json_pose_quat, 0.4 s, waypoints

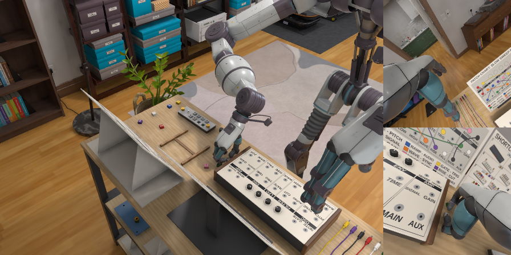R 630 -6 12, 0 0 -100, 100 8 0, 7, tips 24 38 133, 26 78 136, 9 54 93. L 771 488 482, 0 0 -100, -100 0 0, 119, tips 22 14 152, 30 -130 154, 6 -130 154. Base. Camera 1186 668 936, -38 -65 -66, -86 52 -1
{"right": {"position": [0.630, -0.006, 0.012], "rotation": [0.001, -0.678, -0.735, 0.000], "gripper": 0.007, "thumb": [0.024, 0.038, 0.133], "index": [0.026, 0.078, 0.136], "middle": [0.009, 0.054, 0.093]}, "left": {"position": [0.771, 0.488, 0.482], "rotation": [0.000, 0.707, -0.707, 0.000], "gripper": 0.119, "thumb": [0.022, 0.014, 0.152], "index": [0.030, -0.130, 0.154], "middle": [0.006, -0.130, 0.154]}, "base": [0.000, 0.000, 0.000]}

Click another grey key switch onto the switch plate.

{"right": {"position": [0.629, -0.007, 0.008], "rotation": [0.000, -0.678, -0.735, -0.002], "thumb": [0.024, 0.039, 0.133], "index": [0.026, 0.076, 0.136]}, "left": {"position": [0.771, 0.487, 0.483]}}
